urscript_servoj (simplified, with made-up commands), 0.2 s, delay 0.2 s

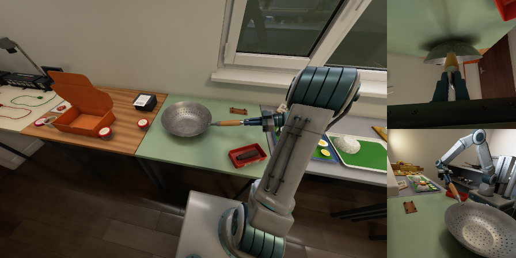R joints 7 33 -24 109 68 93 35, 517 -6 150, 10 91 -40, -99 13 3, 10. Torso joints 448. Base. Camera 0 166 634, 64 14 -75, 21 -98 0
servoj([0.1207, 0.5717, -0.4185, 1.9058, 1.1782, 1.6242, 0.6081])
rq_move(232)
set_torso([0.448])
set_base([0.000, 0.000, 0.0000])

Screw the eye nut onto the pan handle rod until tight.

servoj([0.1127, 0.5729, -0.4278, 1.9050, 1.1787, 1.6273, 0.7256])
rq_move(231)
set_base([0.000, 0.000, 0.0005])
